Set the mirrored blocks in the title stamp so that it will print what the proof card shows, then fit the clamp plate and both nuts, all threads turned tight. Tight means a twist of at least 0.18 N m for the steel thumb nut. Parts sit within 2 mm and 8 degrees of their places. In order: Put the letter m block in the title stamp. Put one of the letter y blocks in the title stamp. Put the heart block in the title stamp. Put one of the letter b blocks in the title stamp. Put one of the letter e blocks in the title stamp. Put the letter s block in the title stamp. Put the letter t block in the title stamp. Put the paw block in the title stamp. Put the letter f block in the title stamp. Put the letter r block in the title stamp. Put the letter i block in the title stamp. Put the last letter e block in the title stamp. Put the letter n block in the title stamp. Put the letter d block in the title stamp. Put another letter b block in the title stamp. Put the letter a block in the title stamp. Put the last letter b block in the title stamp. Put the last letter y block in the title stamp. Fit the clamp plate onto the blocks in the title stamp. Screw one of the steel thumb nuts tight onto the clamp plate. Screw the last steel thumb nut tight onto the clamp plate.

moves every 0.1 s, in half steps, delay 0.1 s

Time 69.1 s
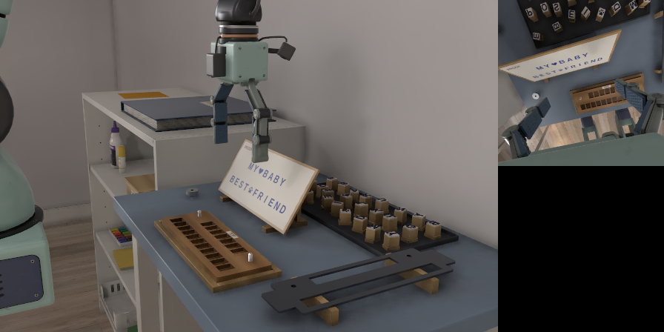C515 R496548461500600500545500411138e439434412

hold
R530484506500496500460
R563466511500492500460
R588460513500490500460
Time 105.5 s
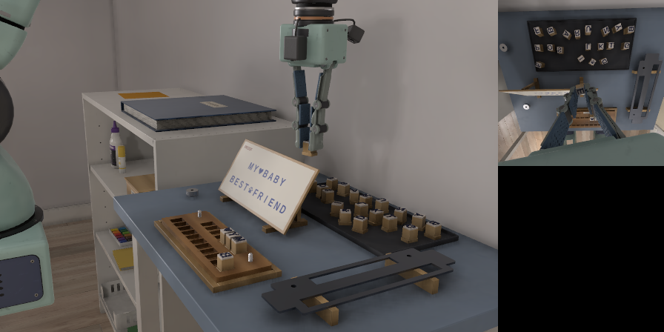C515 R523541456501600500554500416017e449438416

R443504426499578502500
R442512428499576502500
R442520428499578502500
R444524432499578502500
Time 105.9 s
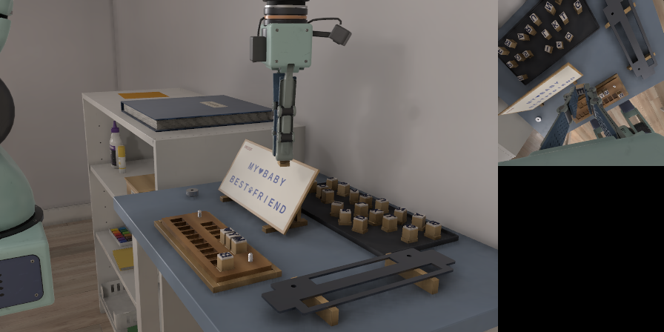C515 R510543440500600501498501400017e437433409

R444528432497578501500
R446534433497576501500
R448540434499576502500
R451548436499578502500
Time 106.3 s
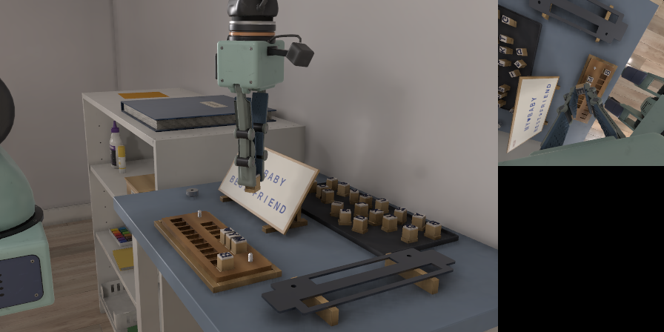C515 R498550426500600500443500418017e428431403

R457554442499574502500
R469562460498554499500
R484564480498530499500
R493550493500514500500
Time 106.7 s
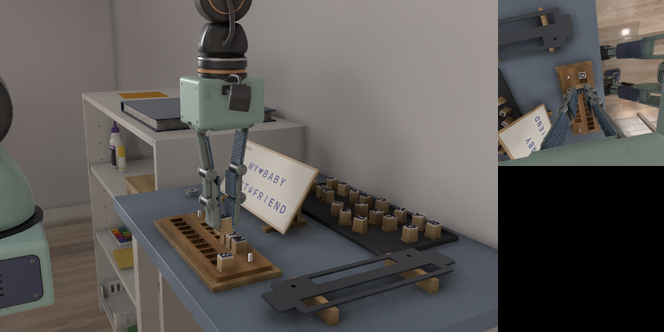C515 R491562415500600500412500452017e431432403

R498526499500504500500
R500510500
R500502500
hold
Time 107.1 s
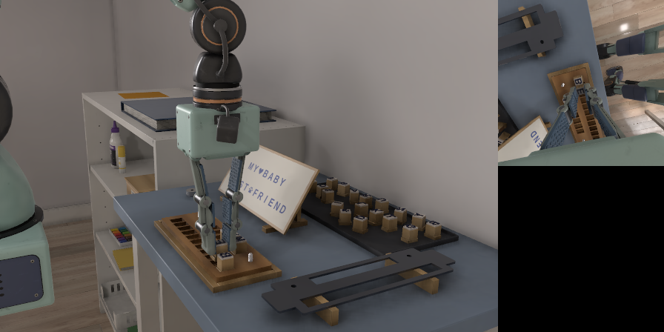C515 R490568415500600500411500455017e433432405

hold
R499502502
R499506502
R499508502
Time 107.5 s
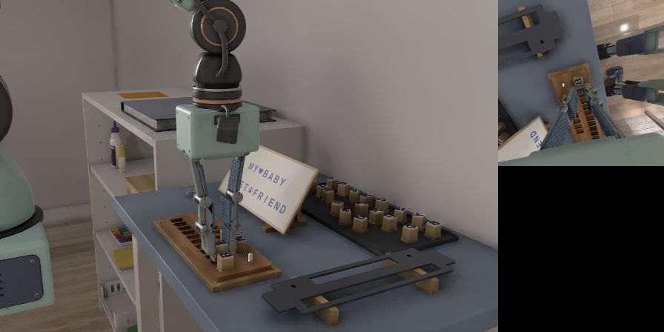C515 R490568415500600500411500455017e434432405

R500508500
R500508500
R500508500
R500506500
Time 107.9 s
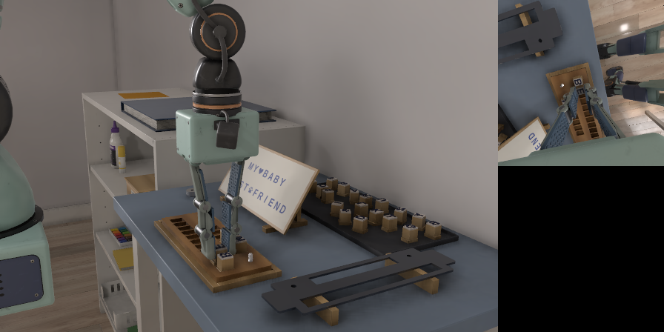C515 R490570415500600500411500455017e435433406

hold
hold
R500500500500500500510
R500500500500500500508
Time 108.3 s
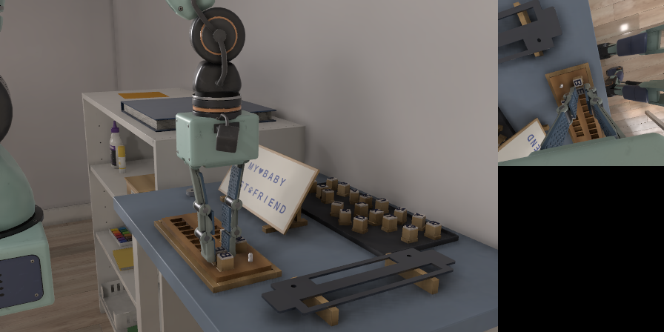C515 R490570415500600500411500455017e436433406

hold
hold
R502494501
R502466504
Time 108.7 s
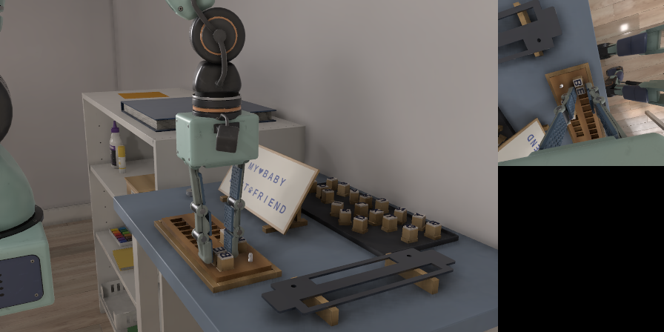C515 R490570415500600500411500455025e435433406

R508436510
R522422529500502500500
R536426550
R547438570499502502500
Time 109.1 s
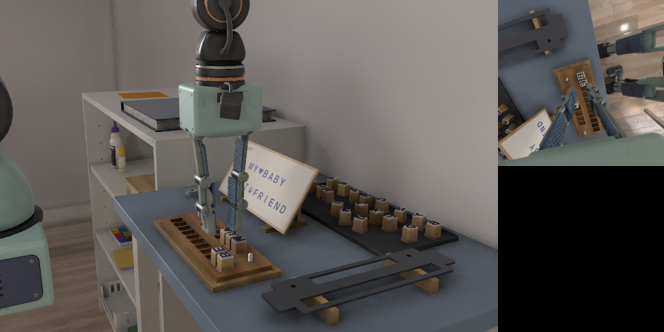C515 R493557419500600500410500456025e428431403

R553452579500504500500
R559464585502504501500
R559472585
R559480585500502500500
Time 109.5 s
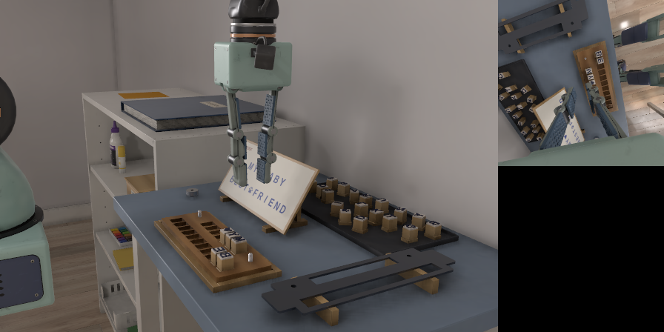C515 R505546436499600500409499458025e436433410

R559486588
R561492589501504498500
R561498589
R561506589501502498500
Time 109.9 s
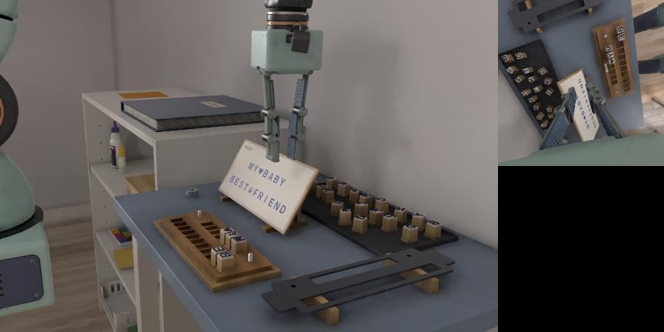C515 R517543455499600499408499460025e449439421

R562512587501502498500
R559522585501504498500e563550549
R556534583
R554550574503502499500
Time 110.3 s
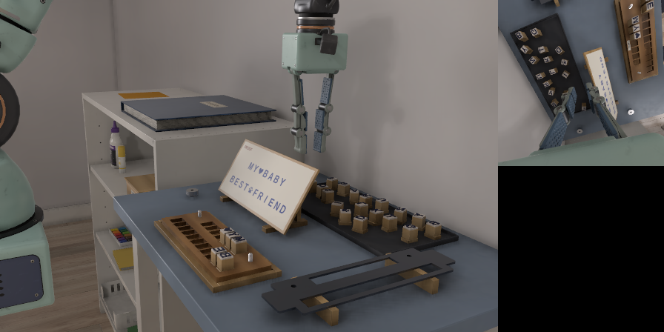C515 R530547474499600499407499462025e462450432

R546564564503502499500
R530570542501502498500
R515568524
R506548509502502497500
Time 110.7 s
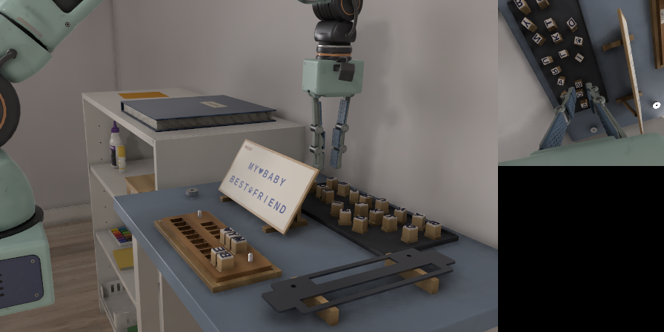C515 R538560486499600499407498463025e471462441

R502526501
R499508497
hold
hold
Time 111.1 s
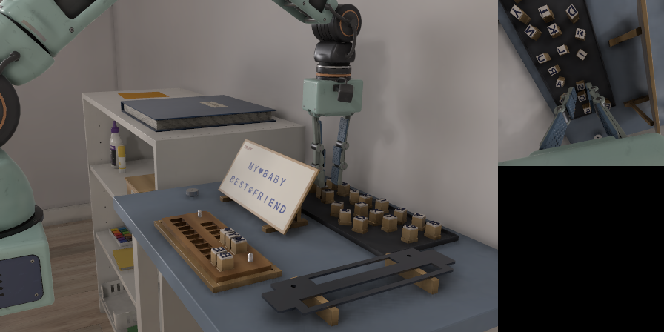C515 R539565487500600500407500464025e472463441

hold
R500510500
R500522500500498500500
R500528500
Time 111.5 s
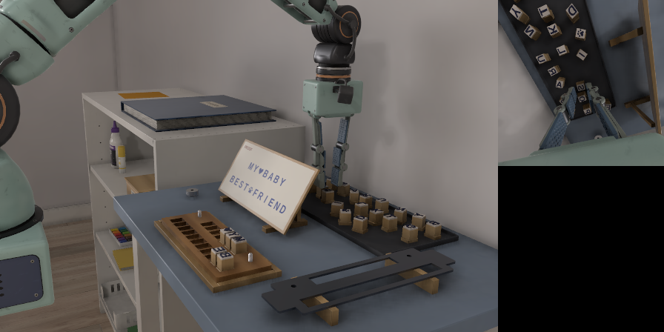C515 R539567487500600500407500464025e472463442

R500522500
R500516500
R500508500
hold
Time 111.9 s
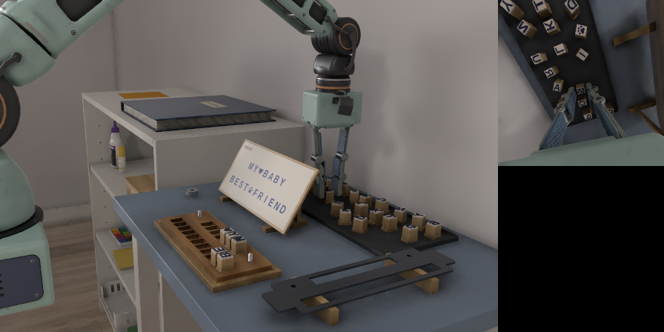C515 R539571487500600500407500463025e473465442

hold
R500500500500500500484
hold
hold
hold
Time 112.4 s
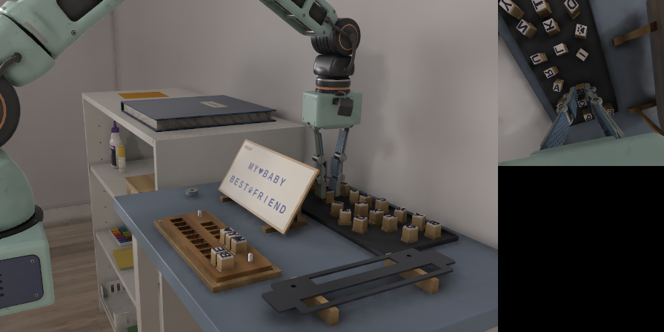C515 R539571487500600500407500463017e473465442

hold
hold
R500480500
R500446500
R494416491
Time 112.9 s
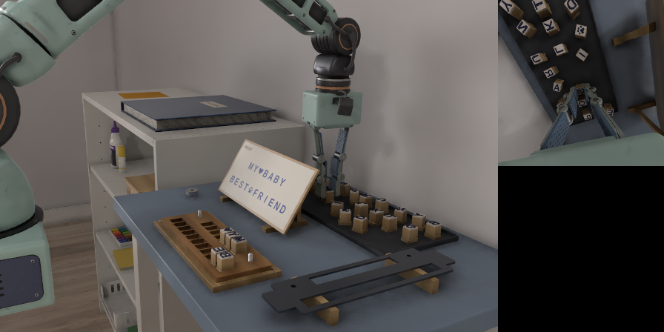C515 R539568487500600500407500463017e472463441

R484404477499498502500
R467410459499496502500
R453424440
R443446426499498502500
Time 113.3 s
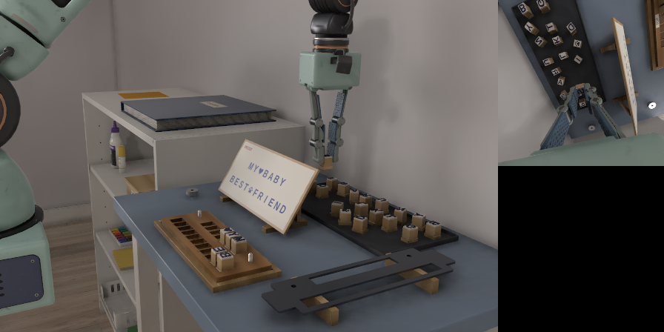C515 R534549480500600500408500462017e462450433

R439464418499498502500
R437478415499498502500
R433488412499496502500
R432498411
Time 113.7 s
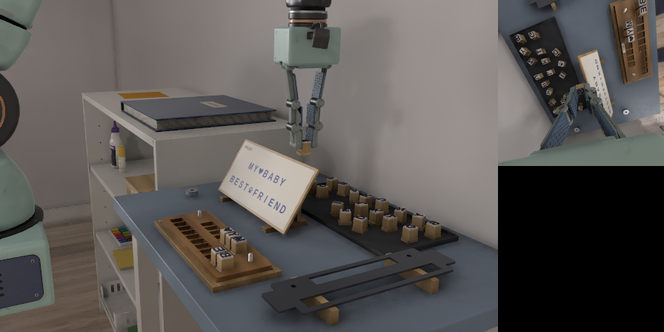C515 R520542462500600500408500460017e448439420

R433506412499498502500
R433514412499498502500
R433520412499496502500
R433528412
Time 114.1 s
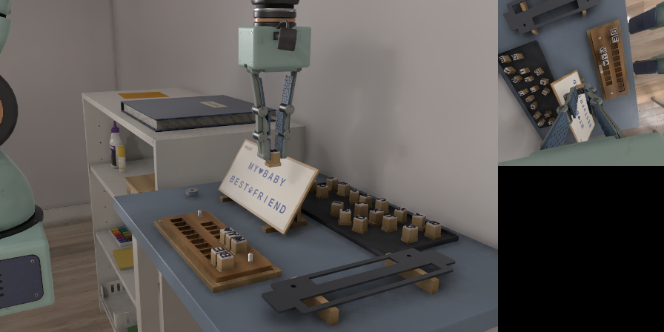C515 R506544443500600501409500458017e434433409

R436534416499498502500
R439544421497498501500
R443556426497496501500
R456568444
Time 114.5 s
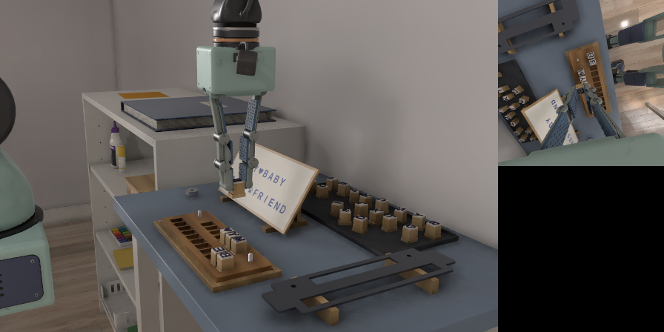C515 R493552425500600500410500456017e425431402

R475574469
R492560487
R498538496
R498516499
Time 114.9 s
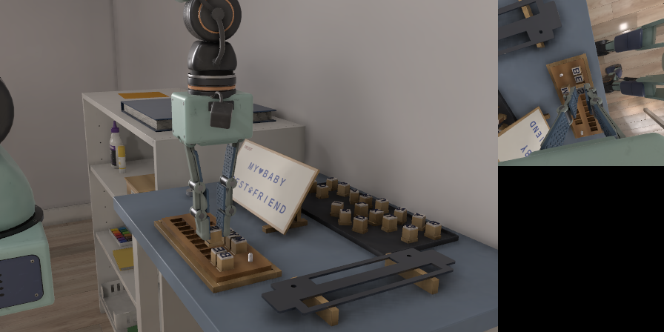C515 R488566419499600500411499455017e432432405

R500506500
hold
hold
R499502502
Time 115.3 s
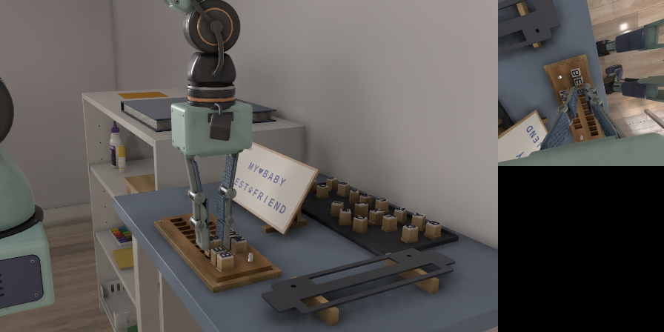C515 R488568419500600500411500455017e432432405

R499504502
R500508500
R502508501
R500508500
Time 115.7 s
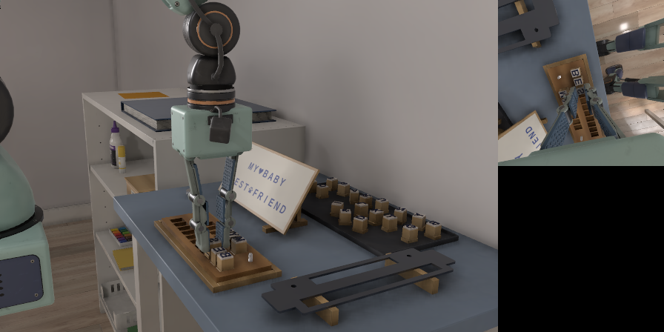C515 R488569419500600500411500455017e434432406

R500508500
R500506500
hold
hold
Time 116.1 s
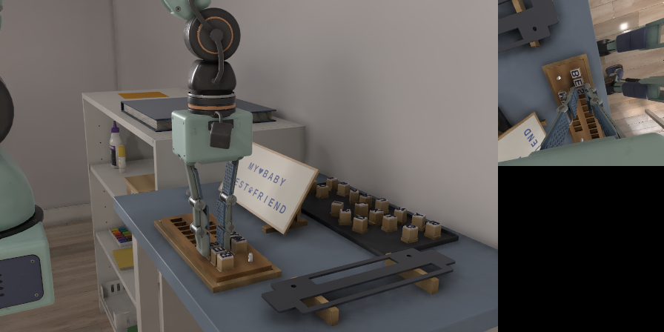C515 R488570419500600500411500455017e435432406

R500500500500500500510
R500500500500500500508
hold
hold
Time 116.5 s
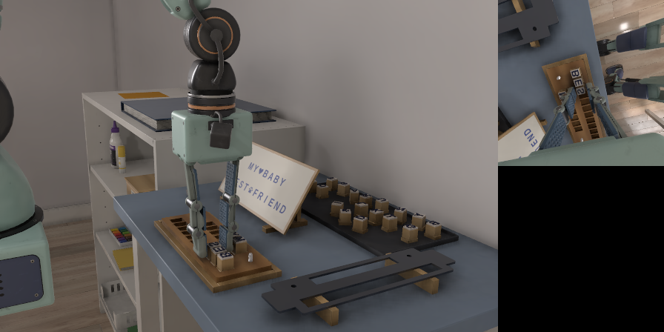C515 R488570419500600500411500455025e435432406

R502496501
R513472506
R530450513
R558450524
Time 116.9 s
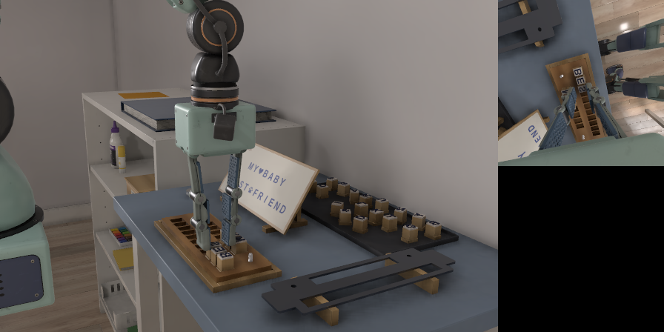C515 R491564421500600500411500455025e432432405

R582466535
R597478543
R598482544
R600486545
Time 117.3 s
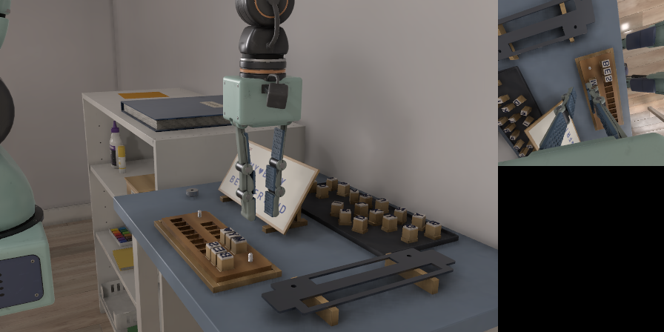C515 R510558429499600499411499455025e444435411

R600490545501502498500
R598492541
R599494542
R598500544
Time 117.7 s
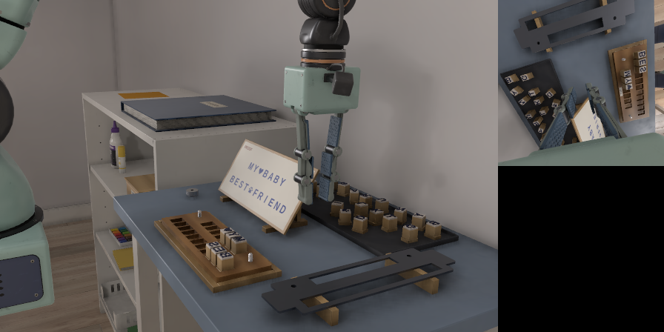C515 R532556439499600499410499456025e459443419

R598504544
R599510542
R597516543501502498500
R576530534
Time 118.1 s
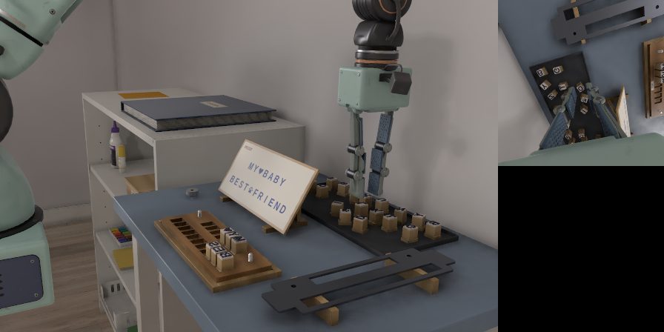C515 R552558448499600499410498457025e475457426

R554540524
R528534512
R509522504
R500508500
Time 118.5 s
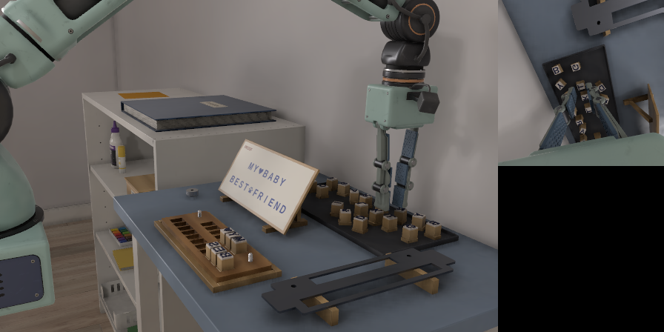C515 R560565452499600500410499457025e482465428

hold
hold
R500510500
R500522500
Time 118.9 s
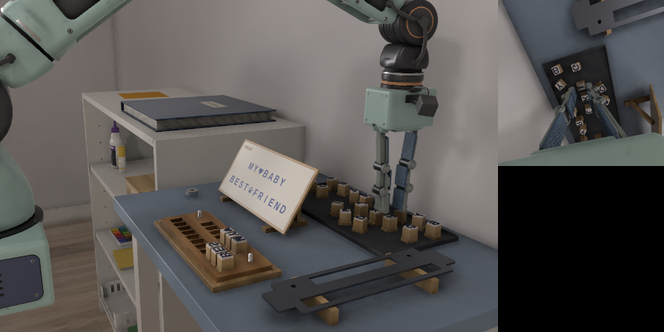C515 R560566452500600500410500457025e482465428

R500526500
R498522499
R500516500
R500510500
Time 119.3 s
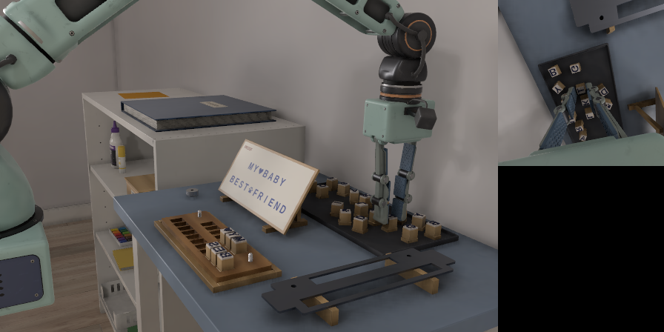C515 R560571452500600500410500457025e483467429

hold
hold
R500500500500500500484
hold
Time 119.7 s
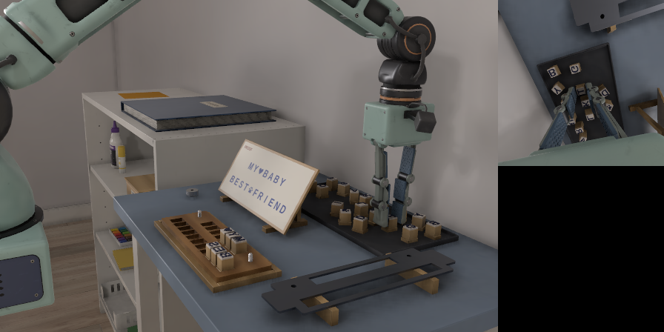C515 R560571452500600500410500457025e483467429

hold
hold
R500494500
R497468501
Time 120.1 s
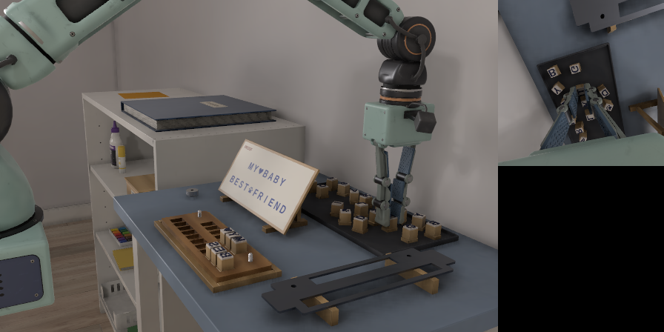C515 R560571452500600500410500457017e483467429

R488440497
R458440484
R425456472
R410468466500498500500e430426468
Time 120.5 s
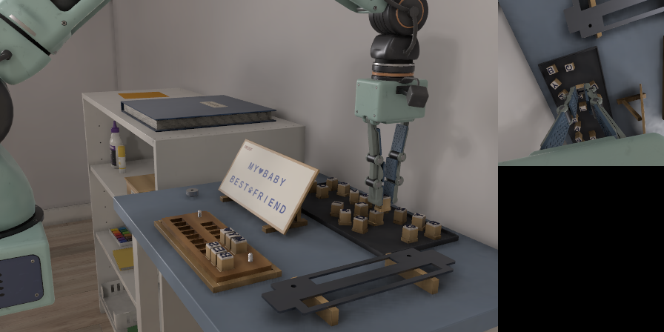C515 R551560449500600500410500457017e474456426

R403476465
R403484465
R403486465
R403488465
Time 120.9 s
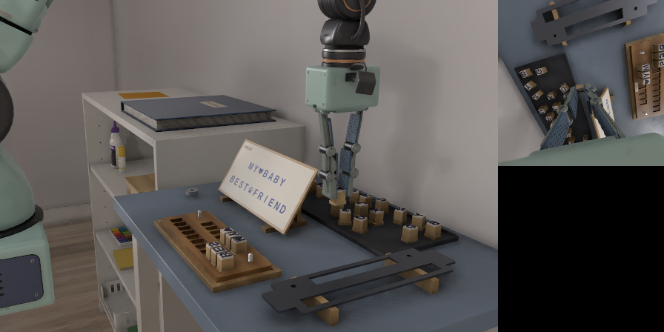C515 R530556441501600500410501456017e457442418

R403490465
R402494463
R402498463499498502500
R403502465
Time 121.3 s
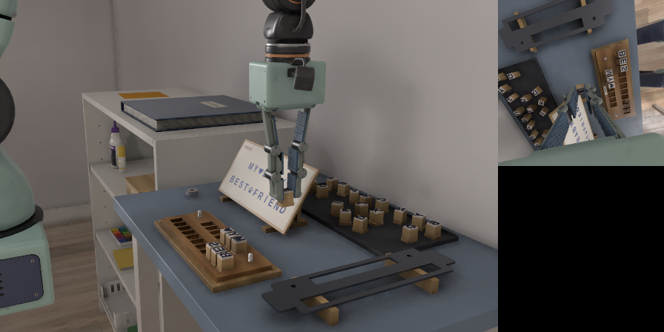C515 R509554432501600500410501456017e440434410

R403506465
R408518465
R416532468
R442548478
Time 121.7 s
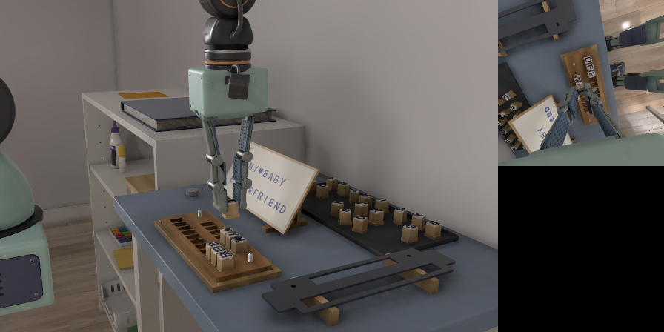C515 R489559425501600500410501455017e427431403

R472554491
R494542498
R500522500
R500508500500500500500
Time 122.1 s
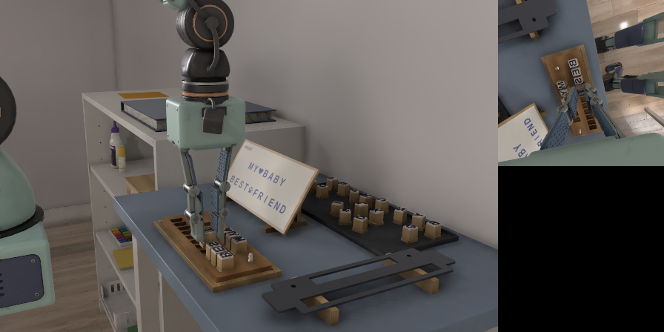C515 R486567424500600500410500455017e431432405

hold
hold
hold
R503502499
R503506499
